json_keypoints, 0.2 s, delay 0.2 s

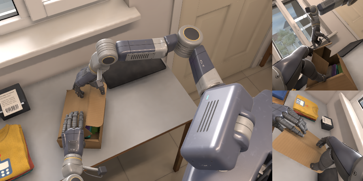R 558 -84 172, -15 -9 -98, 81 55 -18, 69, tips 15 5 124, 23 89 126, 7 89 125, -10 40 66, -21 39 60. L 514 40 124, 49 -62 -62, -38 48 -79, 92, tips 15 3 124, 21 -104 125, 4 -104 125, -13 -105 122, -28 -102 103. Base. Camera 42 340 1142, 33 -46 -83, -81 -58 0
{"right": {"points": [575.9, -72.9, 290.2, 521.7, -109.0, 180.0, 594.4, -59.7, 164.2], "thumb": [14.8, 4.7, 124.4], "index": [23.3, 88.9, 125.5], "middle": [6.5, 88.8, 125.3], "ring": [-9.6, 40.3, 65.8], "little": [-21.0, 39.0, 59.6]}, "left": {"points": [455.0, 113.7, 198.3, 492.3, 66.6, 80.2, 535.4, 12.7, 168.7], "thumb": [15.3, 3.3, 124.1], "index": [20.8, -103.6, 124.9], "middle": [3.9, -104.4, 125.4], "ring": [-12.8, -104.7, 121.7], "little": [-28.1, -102.4, 103.4]}, "base": [0.0, 0.0, 0.000]}

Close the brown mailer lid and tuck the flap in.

{"right": {"points": [555.2, -85.9, 280.1, 526.2, -105.4, 158.9, 590.7, -61.9, 161.5], "thumb": [15.7, 14.6, 124.4], "index": [23.2, 84.0, 125.5], "middle": [6.5, 83.9, 125.2], "ring": [-9.6, 40.3, 64.8], "little": [-21.0, 39.0, 58.6]}, "left": {"points": [455.5, 112.1, 195.9, 492.1, 65.5, 76.6, 536.3, 10.0, 167.8], "thumb": [18.3, 6.3, 124.1], "index": [20.9, -103.5, 124.6], "middle": [4.3, -103.9, 125.2], "ring": [-12.6, -104.2, 121.8], "little": [-28.9, -102.2, 103.7]}}
